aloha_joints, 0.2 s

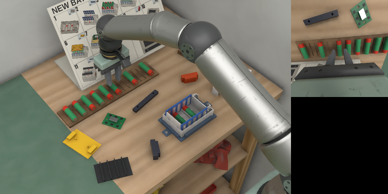R joints -4 58 3 62 -3 60 6, 710 63 59, 0 0 -100, -1 100 0, 26. Torso joints 525. Base. Camera -104 582 1065, 51 -41 -75, -63 -78 0
[-0.068, 1.005, 0.051, 1.082, -0.051, 1.056, 0.107, 0.24, 0.525, 0.000, 0.000, 0.000]

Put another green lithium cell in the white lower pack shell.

[-0.067, 1.031, 0.050, 1.077, -0.051, 1.034, 0.105, 0.24, 0.525, 0.000, 0.000, 0.000]
